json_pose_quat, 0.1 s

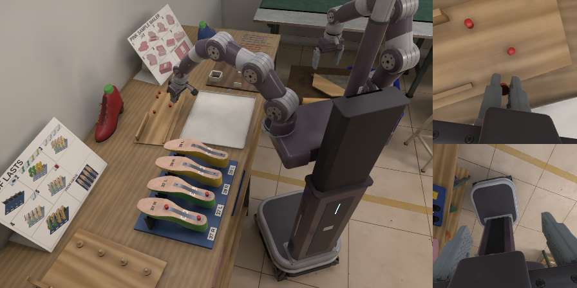R 322 -135 1110, 0 0 -100, 0 -100 0, 94. L 487 551 942, 30 23 -93, 62 -79 0, 13. Base. Camera -734 604 1946, 65 -13 -75, -25 -97 -4
{"right": {"position": [0.322, -0.135, 1.110], "rotation": [0.001, 1.000, 0.000, -0.001], "gripper": 0.094}, "left": {"position": [0.487, 0.551, 0.942], "rotation": [0.064, -0.928, -0.320, -0.182], "gripper": 0.013}, "base": [0.000, 0.000, 0.000]}

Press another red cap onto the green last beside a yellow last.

{"left": {"position": [0.423, 0.561, 0.961], "rotation": [0.073, -0.909, -0.372, -0.171], "gripper": 0.000}}
